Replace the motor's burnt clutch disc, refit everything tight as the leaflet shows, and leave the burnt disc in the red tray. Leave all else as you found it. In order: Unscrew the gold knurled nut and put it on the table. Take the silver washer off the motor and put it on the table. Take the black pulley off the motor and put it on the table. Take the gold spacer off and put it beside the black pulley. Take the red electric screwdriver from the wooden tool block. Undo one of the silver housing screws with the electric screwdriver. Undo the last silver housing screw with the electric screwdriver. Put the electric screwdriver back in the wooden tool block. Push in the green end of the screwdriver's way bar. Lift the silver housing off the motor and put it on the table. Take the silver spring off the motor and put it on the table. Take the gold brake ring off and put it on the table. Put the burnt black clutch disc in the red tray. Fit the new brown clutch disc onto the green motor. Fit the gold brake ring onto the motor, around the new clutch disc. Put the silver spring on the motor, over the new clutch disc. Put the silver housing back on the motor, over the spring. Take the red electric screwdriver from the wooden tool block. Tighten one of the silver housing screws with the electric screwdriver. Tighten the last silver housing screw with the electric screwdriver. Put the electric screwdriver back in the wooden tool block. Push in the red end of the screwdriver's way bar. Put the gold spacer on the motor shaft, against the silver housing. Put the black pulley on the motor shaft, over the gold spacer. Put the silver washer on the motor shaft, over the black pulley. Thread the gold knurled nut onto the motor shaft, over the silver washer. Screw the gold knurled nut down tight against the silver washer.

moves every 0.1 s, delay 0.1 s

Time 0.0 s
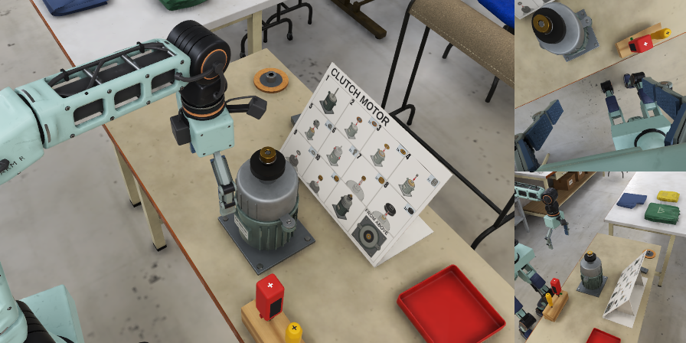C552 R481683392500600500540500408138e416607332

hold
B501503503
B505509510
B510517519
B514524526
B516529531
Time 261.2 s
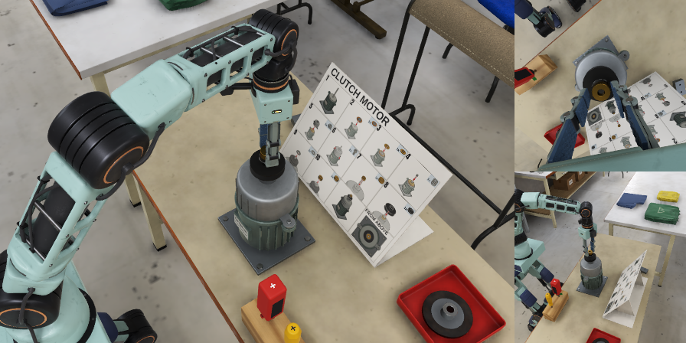C552 R507702426500600500478500598042e452619359

R500500500500501500477
hold
hold
R500500499500500500500
hold
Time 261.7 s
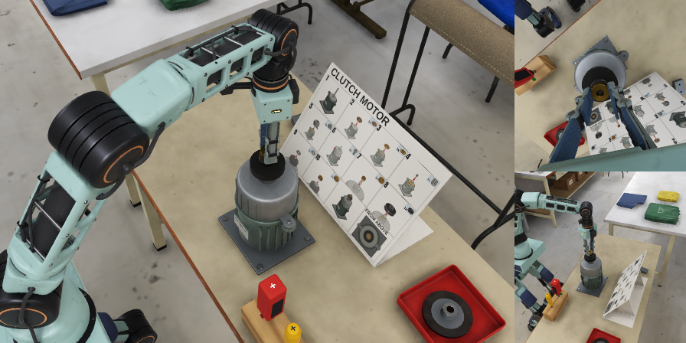C552 R507702426500600500479500598029e452619359

hold
R501500498500512500500
R501500498500535500500
R501500498500550500500
R501500498500555500500
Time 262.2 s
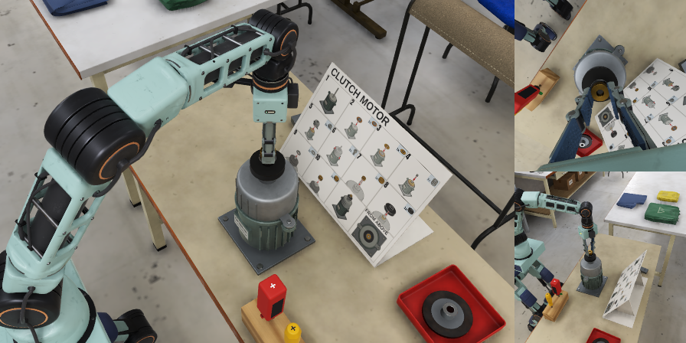C552 R507702426500600500512500599029e451618360

R501500499500556500500
R501500499500557501500
R501500499500556501500
R501500499500555500500
R501500499499555500500
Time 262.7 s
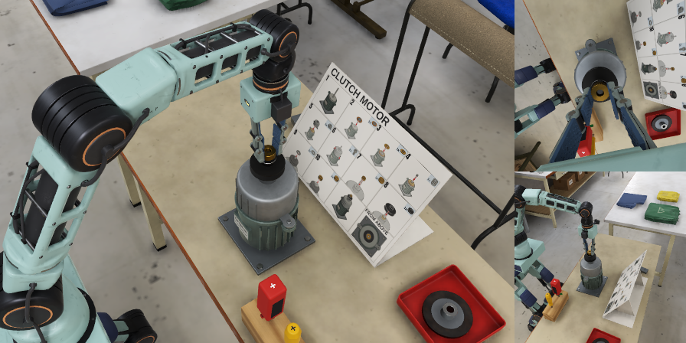C552 R506702426500600500592500539029e447617364

R501500499499555501500
R501500499500555500500
R501500499500555500500
R501500499500556501500
R502500499500556501500
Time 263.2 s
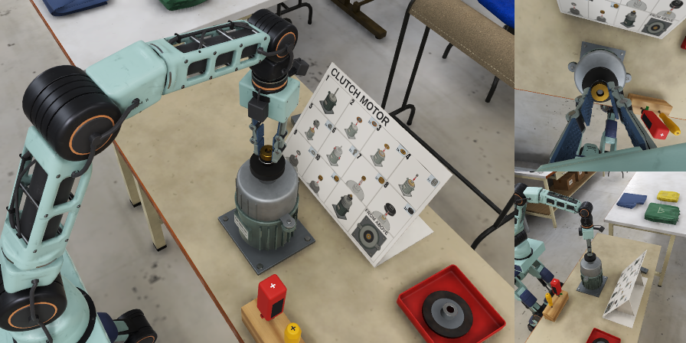C552 R506703426500600500580500440029e443616367

R502500499500556501500
R502500499500556501500
R502500499500555500500
R502500499500555500500
R502500499500556500500
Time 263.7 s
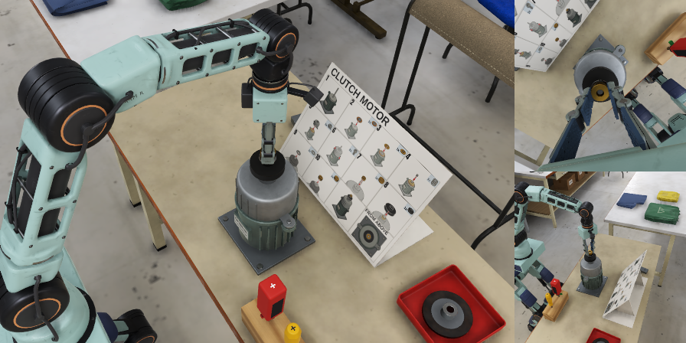C552 R506703426500600500488500401029e440616370

R502500498500556500500
R502500498500556500500
R502500498499555500500
R502500498499556501500
R501500498500555501500e499501503
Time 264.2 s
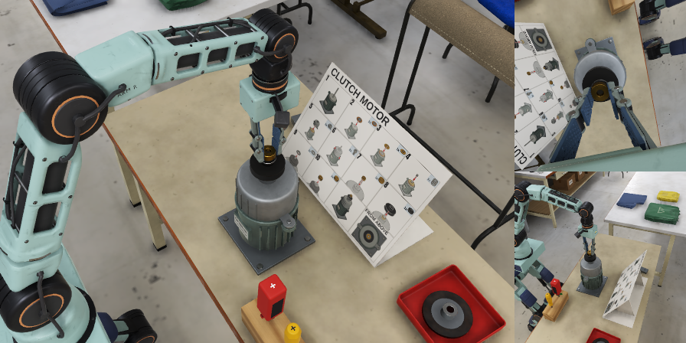C552 R506703426500600500408500461029e438616373

R501500498499555501500
R501500498499556501500
R501500498499543501500
R501500498499521501500
hold
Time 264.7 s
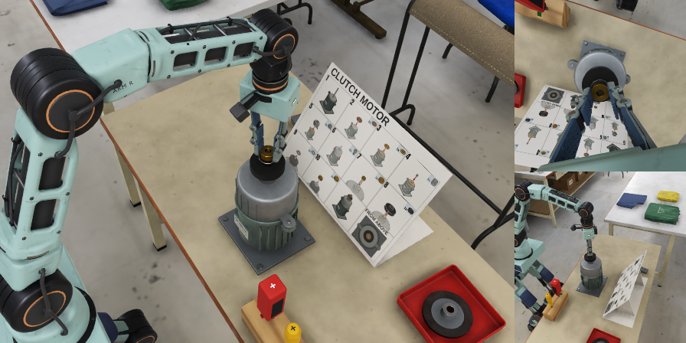C552 R506703426500600500412500548029e436616376

hold
R501500498500500500513
hold
hold
hold
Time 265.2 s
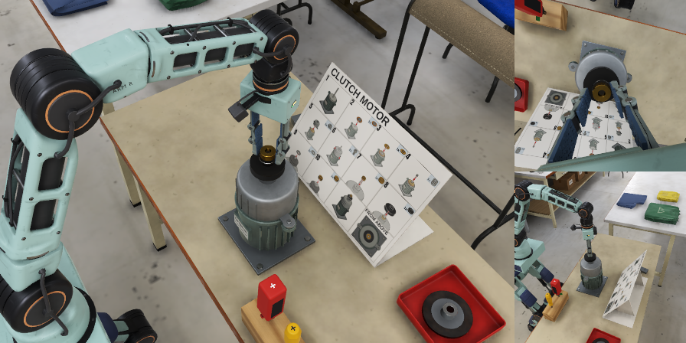C552 R507703426500600500413500550042e436616376

R499500501500495501500
R500500500500476500500
R500500500500456500500
R500500500500447500500
R500500500500445500500
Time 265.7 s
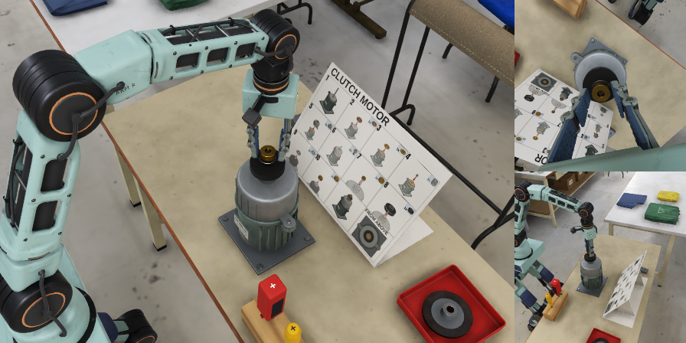C552 R507703426500600500400500507042e437616375

R500500500500445500500
R500500500501445500500
R500500500501445500500
R500500500500445499500
R500500500500445499500
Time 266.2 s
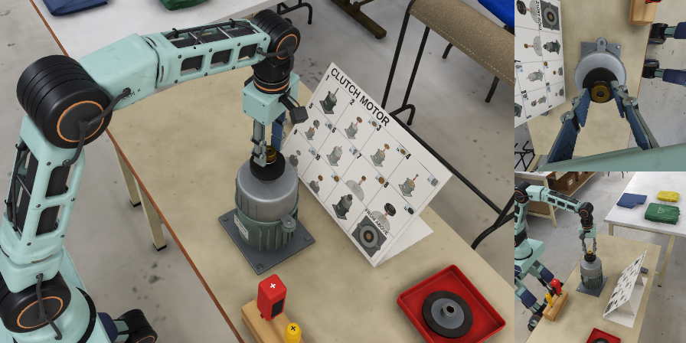C552 R507703426500600500444500417042e439616372

R500500500500445500500
R500500499500445500500
R500500500500446500500
R500500500500445500500e508501492
R500500500500444500500
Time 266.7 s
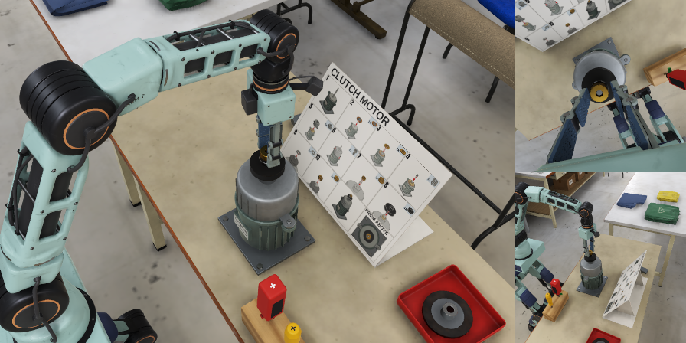C552 R507703426500600500544500410042e441616369

R500500499500445500500
R500500500500445500500
R500500500500445500500
R500500500500445500500
R500500500500445500500
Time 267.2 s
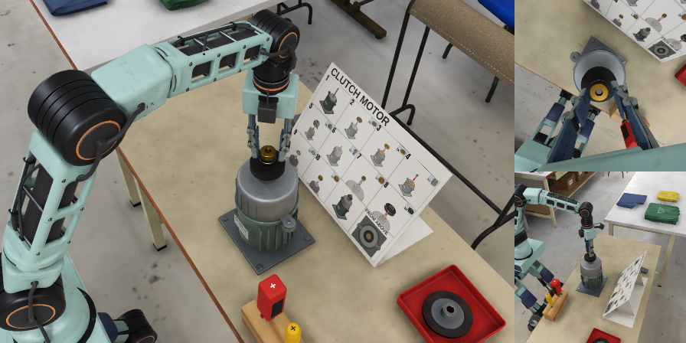C552 R507703426500600500600500493042e445616366

R500500500500445500500
R500500500500445500500
R500500500500445500500
R500500500501445500500
R500500500501445500500
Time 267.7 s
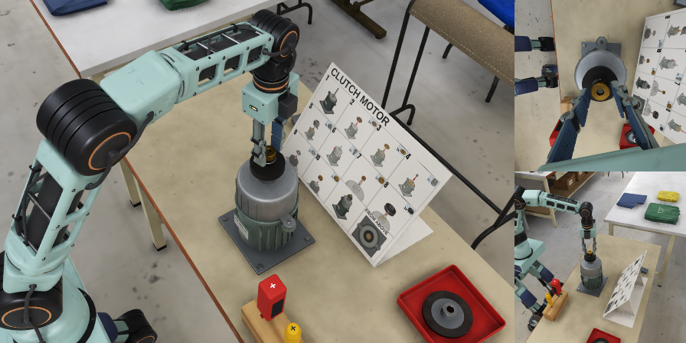C552 R507703426500600500555500583042e448617363

R500500500500446500500
R500500500500449499500
R500500500500468500500
R500500500
Re503502498
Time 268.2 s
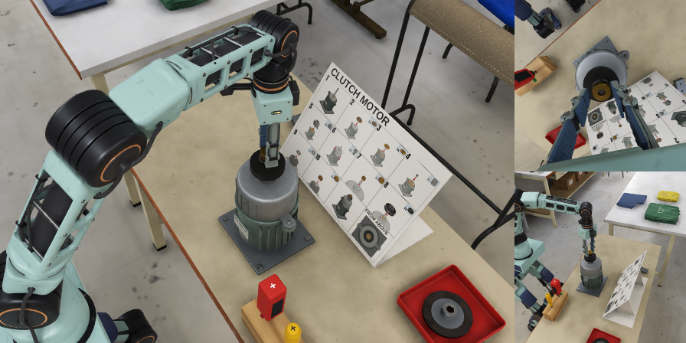C552 R507703426500600500479500598042e451619359

hold
hold
R500500500500500500477
hold
hold
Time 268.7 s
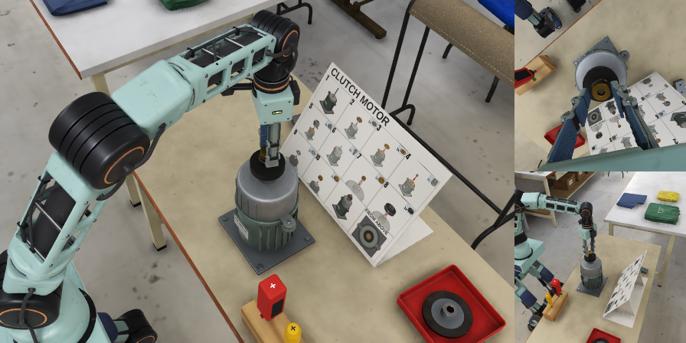C552 R507703426500600500479500598038e452619359

hold
hold
hold
R500500498500504500500
R500500498500523500500
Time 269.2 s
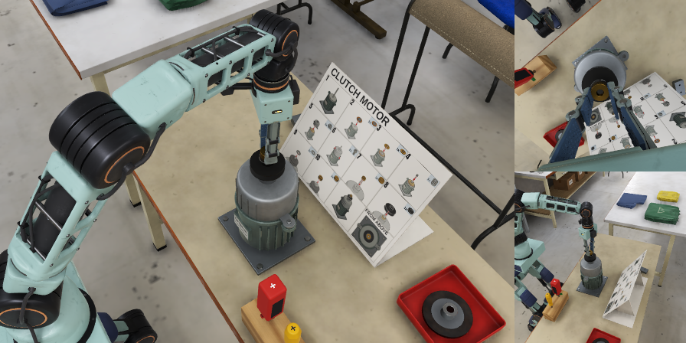C552 R507703426500600500479500598029e452619359

R500500498500544500500
R500500498500554500500
R500500499500556500500
R500500499499556500500
R500500499500556500500
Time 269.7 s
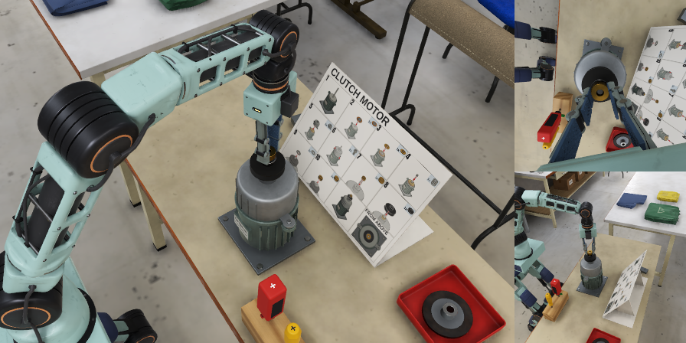C552 R507703426500600500560500580029e448618362

R500500499500555500500
R501500499499555501500
R501500499500555501500
R501500499500555500500
R501500500500555501500
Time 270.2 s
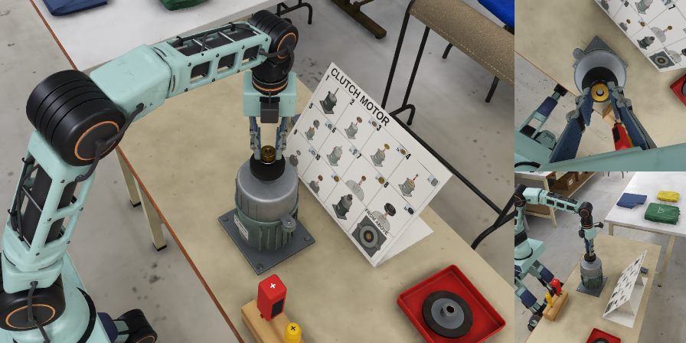C552 R506703426500600500599500487029e444616365

R501500500500555501500
R502500500500555501500
R502500499500555501500
R502500499500555501500
R502500499500556500500
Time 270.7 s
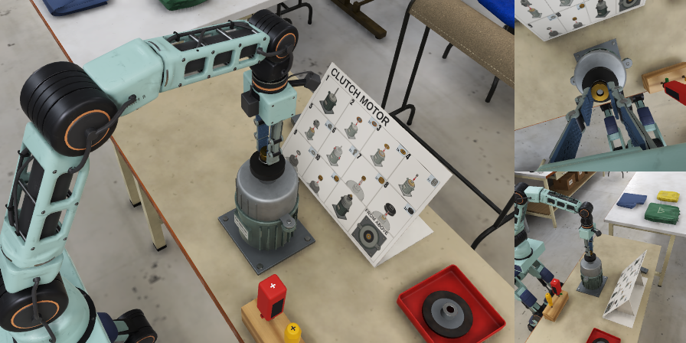C552 R506703426500600500539500408029e442616369

R502500499500555500500
R502500499500555500500
R502500499500555500500
R502500498500555500500
R502500498500555500500
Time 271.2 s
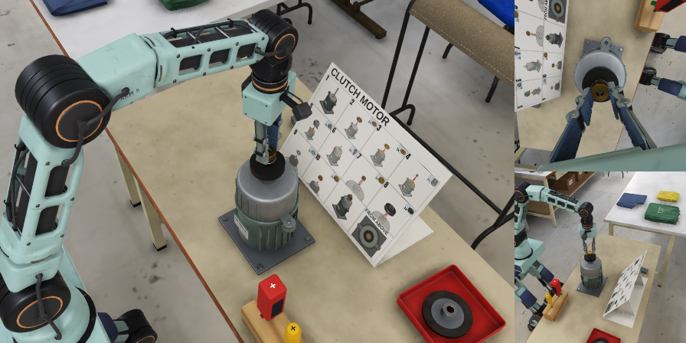C552 R506703426500600500440500420029e439616372

R502500498499556501500
R502500498499556501500e500501503
R502500498499555500500
R501500498499555501500
R501500498500551501500
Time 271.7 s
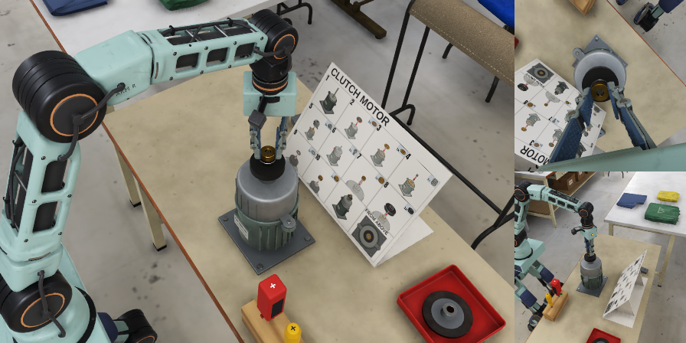C552 R506703427500600500401500513029e437616374

R501500498500532501500
R501500498499511501500
hold
hold
R501500498500500500513
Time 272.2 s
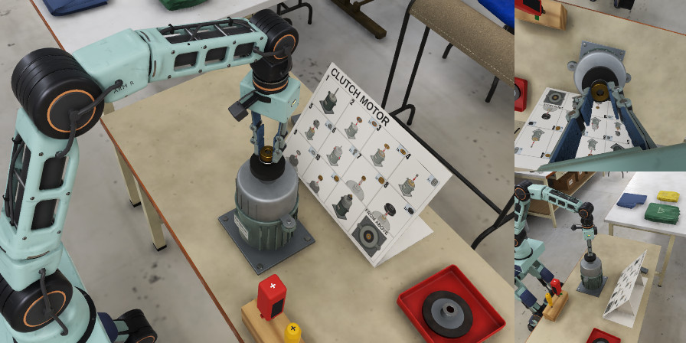C552 R507703427500600500413500550029e436616376

hold
hold
hold
R499501500500496501500
R499500500500476500500
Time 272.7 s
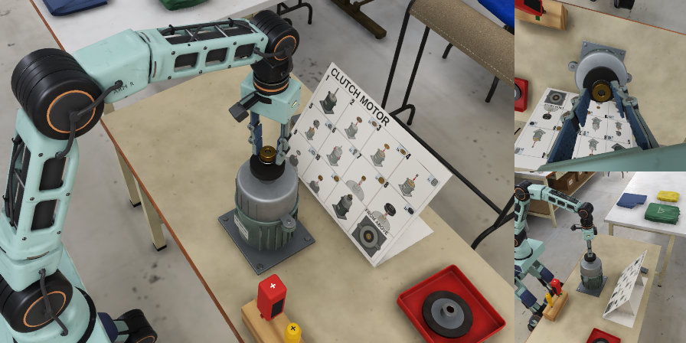C552 R507703426500600500413500549042e436616376

R500500500500456500500
R500500501500447500500
R500500500500445500500
R500500500500444500500
R500500500500444500500
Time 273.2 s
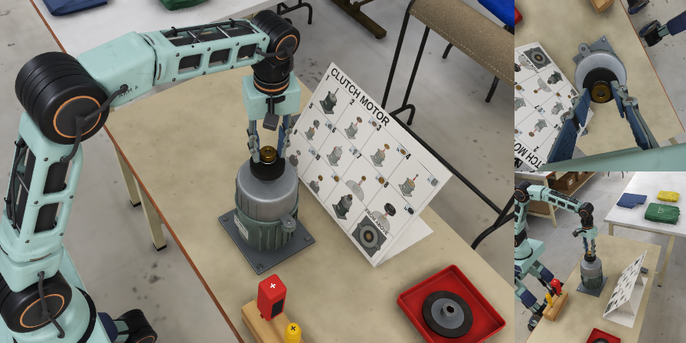C552 R507703426500600500406500466042e438616374

R500500500500445500500
R500500500501445500500
R500500500501446500500
R500500500500445500500
R500500500500445500500
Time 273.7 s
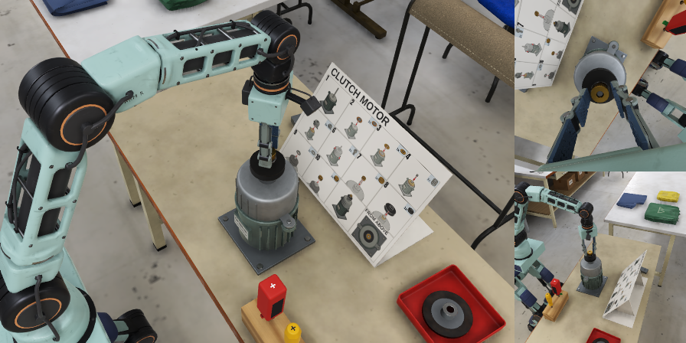C552 R507703426500600500482500402042e440616371

R500500500500445500500
R500500500500445500500
R500500500500445500500
R500500500501445500500
R500500500501444500500
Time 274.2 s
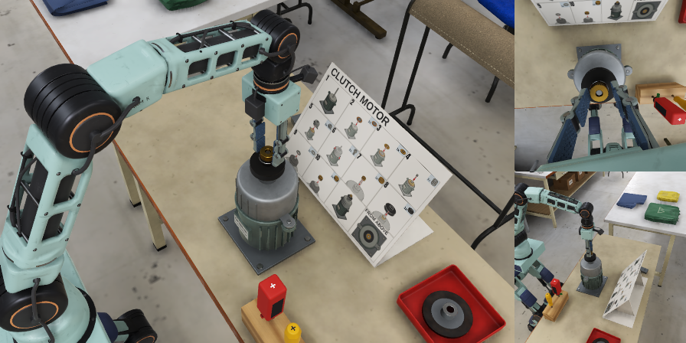C552 R507703426500600500576500435042e443616368

R500500500500445500500e507501492
R500500500500445500500
R500500499500445499500
R500500500500445499500
R500500501500446500500
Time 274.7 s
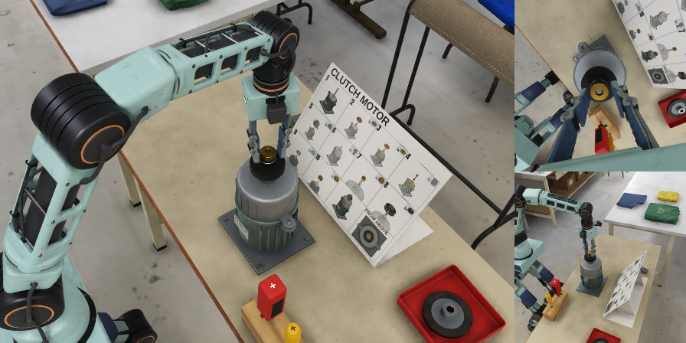C552 R507703426500600500594500535042e446617364

R501500500500446500500
R500500500500445500500
R499500500500444500500
R500500500500445500500
R500500499500449500500
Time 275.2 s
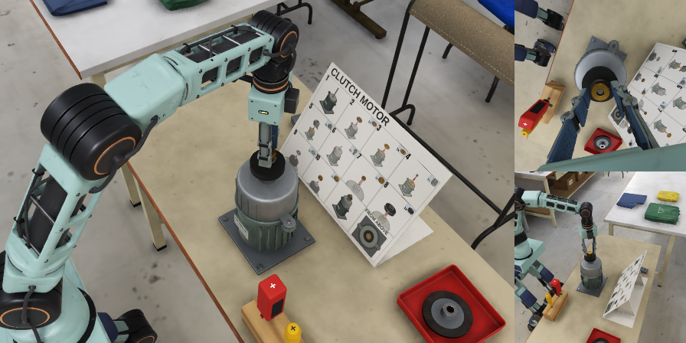C552 R507703426500600500517500599042e449618361

R500500500500468500500
hold
R500500500
hold
R500500500500500500477
hold
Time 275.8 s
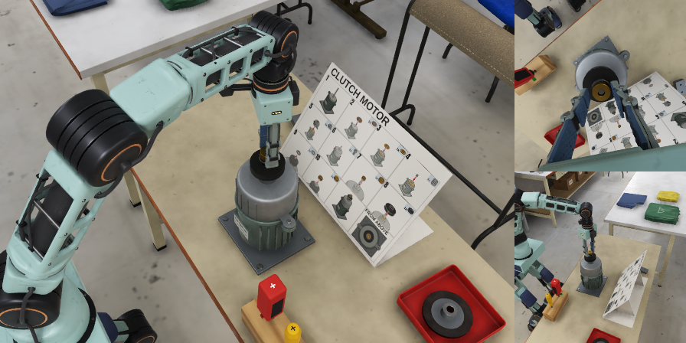C552 R507703426500600500479500598042e451619359

hold
hold
hold
hold
R500500498500504500500
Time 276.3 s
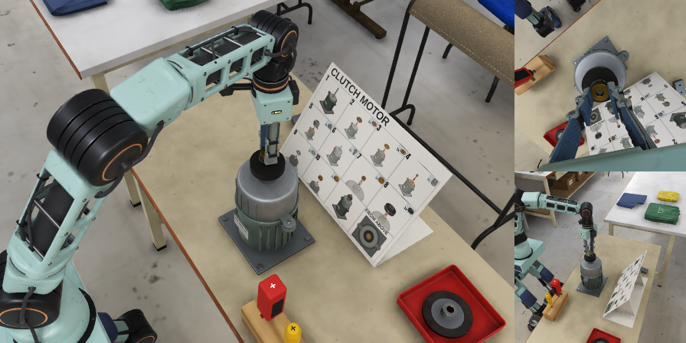C552 R507703426500600500478500598029e451619359

R500500498500524500500
R500500498500544500500e496499503
R500500498500554500500
R500500498500556500500
R500500499500556500500
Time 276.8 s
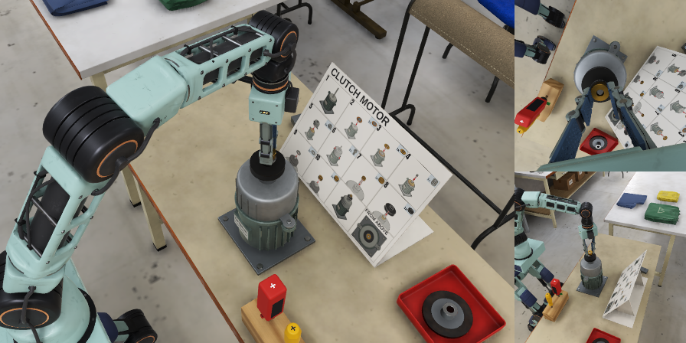C552 R507703426500600500532500595029e450618361

R501500499500556500500
R501500499500556500500
R501500499500556500500
R501500499500556500500
R501500499500556500500
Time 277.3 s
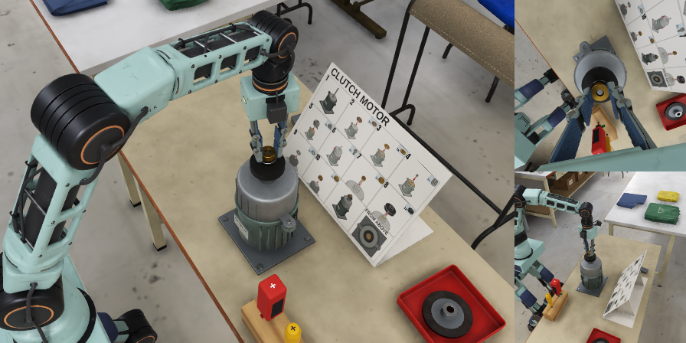C552 R506703426500600500598500519029e446617365

R501500499500555500500
R501500499500555500500
R501500499500555501500
R502500499500556501500
R502500499500556500500
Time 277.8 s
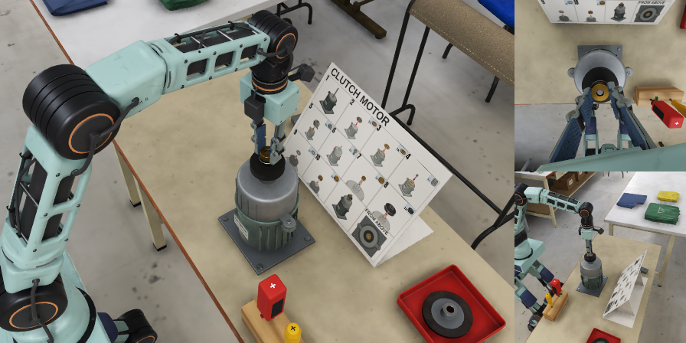C552 R506703426500600500566500425029e442616368

R502500499500556500500
R502500499500555500500
R502500499500555500500
R502500499500556500500
R502500498500555500500
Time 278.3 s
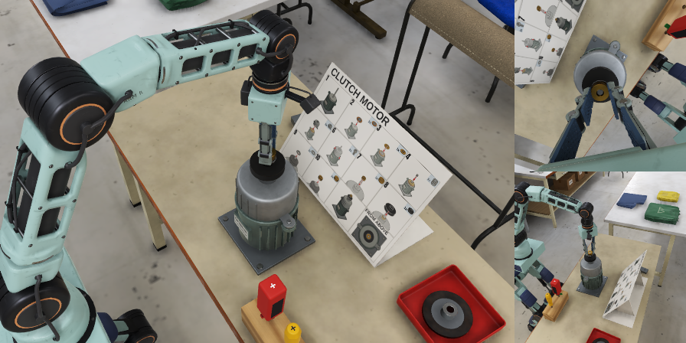C552 R506703426500600500467500406029e440616371

R502500498500554500500
R502500498500556500500
R502500498499556500500
R501500498499555501500
R501500498500555501500
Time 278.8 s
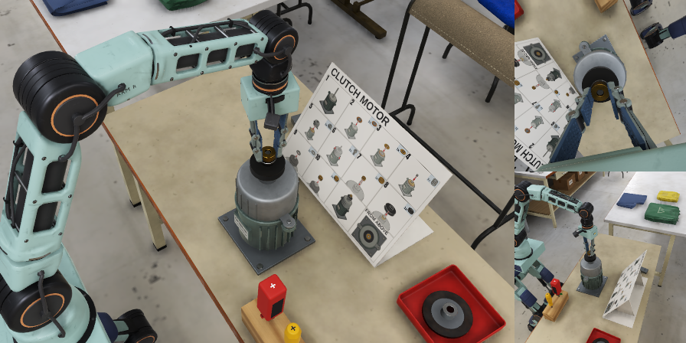C552 R506703427500600500402500481029e437616374

R501500498500552501500
R501500498499533501500
hold
hold
R501500498500500500500
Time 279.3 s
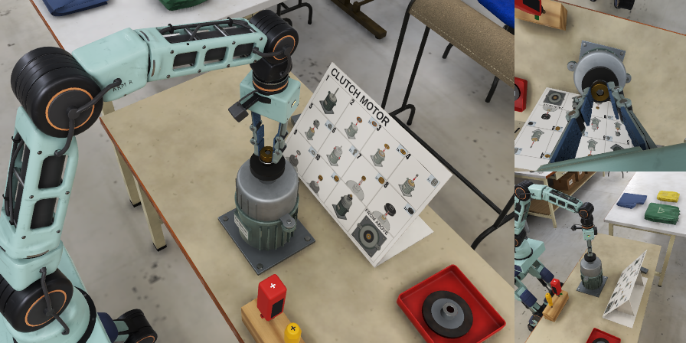C552 R506703427500600500413500549029e436616377

hold
hold
R501500498500500500513
hold
hold
hold
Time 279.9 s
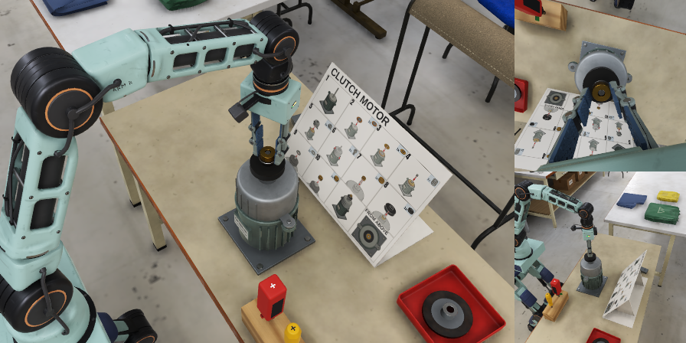C552 R507703426500600500414500550042e436616376

R499500501500496500500
R500500500500478500500
R500500500500459500500
R500500500500450500500e507500493
R500500500500448500500
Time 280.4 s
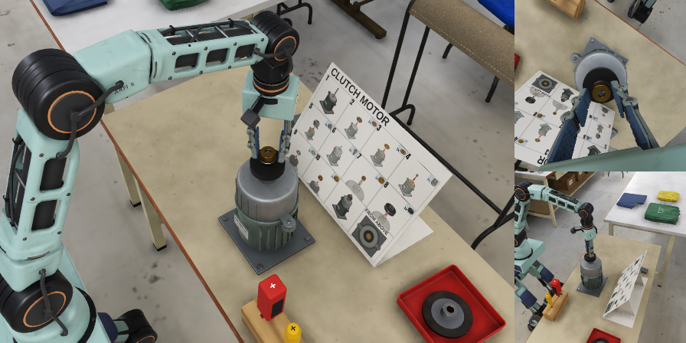C552 R507703426500600500401500510042e436616376

R500500499500450500500
R499500500500450500500
R500500500500449500500
R501500500500449500500
R500500500500449500500
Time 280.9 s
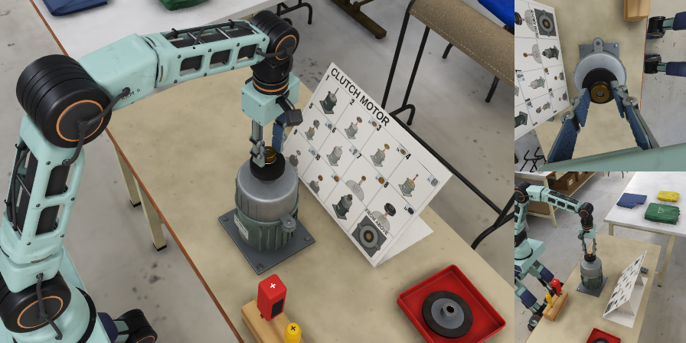C552 R507703426500600500435500424042e439616372

R500500500501449500500
R500500500501449500500
R500500500500449500500
R500500500500449500500
R500500500500449500500
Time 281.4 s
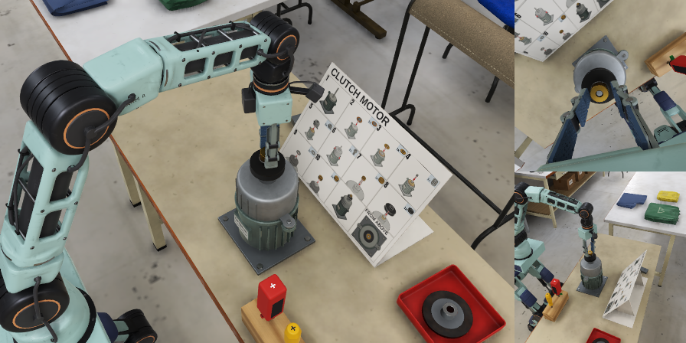C552 R507703426500600500526500404042e441616370

R500500500500449500500
R500500500500449500500
R500500500500449500500
R500500500500449500500
R500500500500449500500
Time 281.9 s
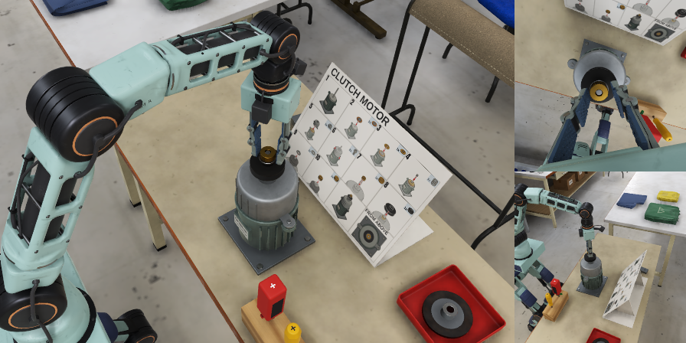C552 R507703426500600500595500467042e444616367

R500500500500449500500e507501491
R500500500501449500500
R501500500501449500500
R500500500500449499500
R500500500500452499500
